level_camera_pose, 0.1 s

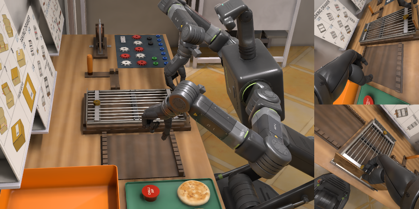R 129 865 1476, 30 96 3, -94 29 -18, 2, tips 16 39 125, 24 56 125, 6 55 125, -10 43 56, -22 42 50. L 43 832 1124, 0 100 0, 72 0 -69, 21, tips 15 -21 124, 15 -72 126, 6 -44 74, -10 -40 66, -21 -39 60. Base. Camera 1803, 3 54 84, 100 -5 0
R532716619530596503406529482002t500500500i500500500m500500500r500500500l500500500 L511708531500600500572500431021t500500500i500500500m500500500r500500500l500500500 B500500500

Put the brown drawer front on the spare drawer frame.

R534716619522598502404522481000t501511497i499496498m499493497l501499500 L511708531500600500572500431022t500501500r500500499
